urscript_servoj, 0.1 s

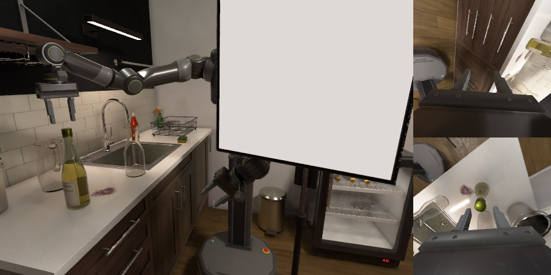R joints 63 44 39 25 -112 94, 633 -541 1246, -4 -3 -100, 91 -41 -3, 50. L joints 34 -7 53 43 -86 17, 548 -37 971, -14 -71 -69, 20 -70 68, 55. Torso joints 936. Camera 1213 131 1359, -94 -26 -24, -26 96 -1
servoj([1.0999, 0.7746, 0.6868, 0.4393, -1.9506, 1.6374]) # right
rq_move(139) # right
servoj([0.5974, -0.1237, 0.9242, 0.7499, -1.5043, 0.2923]) # left
rq_move(128) # left
set_torso([0.936])

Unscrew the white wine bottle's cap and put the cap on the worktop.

servoj([1.0252, 0.7972, 0.8000, 0.5265, -1.9600, 1.7784]) # right
